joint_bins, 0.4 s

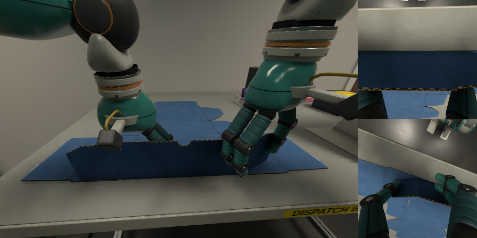R joints 82 56 -71 121 81 -86 -34, 385 -130 913, 7 -1 -100, -44 90 -3, 74, tips 0 -47 146, 12 44 147, -12 45 147. L joints 84 46 -79 112 75 -80 -6, 412 79 868, 10 -1 -99, 0 100 -1, 126, tips 0 72 145, 12 -71 147, -12 -70 147. Torso joints 477. Base. Head 0 25. Camera 199 0 1063, 91 0 -42, 0 -100 0

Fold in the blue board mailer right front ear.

130 125 127 122 129 130 88 139 128 130 127 128 126 127 128 125 127 128 128 128 128 128 128 128 225 128 128 128 128 128 128 128 128 128 128 128 128 128 128 128
